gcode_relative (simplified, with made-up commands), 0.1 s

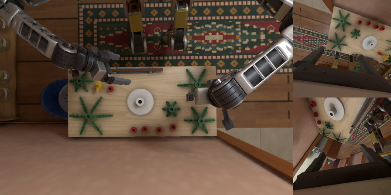R 361 -164 1037, 13 68 -72, -83 -32 -46, 110. L 477 118 1083, 0 0 -100, 0 -100 0, 110. Camera 478 -62 1836, -1 -2 -100, 7 100 -3

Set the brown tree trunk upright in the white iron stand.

T1 G91 G1 X-2.2 Y7.7 Z0.7 A0.5 B3.3 C-2.3 S110.0
